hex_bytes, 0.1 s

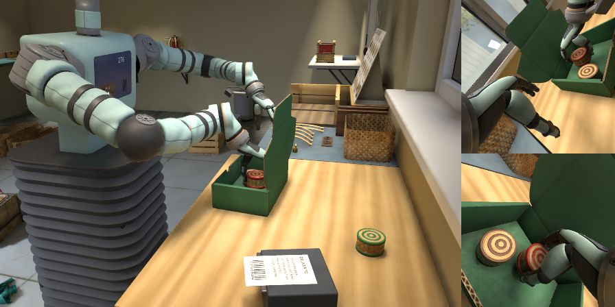R 66 430 942, 0 100 0, 100 0 -9, 52, tips 13 5 104, 18 70 106, 4 70 105. L 111 344 1145, 11 98 -14, -62 18 77, 76, tips 13 5 104, 18 -84 105, 3 -83 105. Base. Camera 1279, -1 35 94, 100 2 0

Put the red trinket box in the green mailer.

80A80485B8008008008A58008008008008008008008008007FB8038018008008000FD800800800800800800800800800800800800
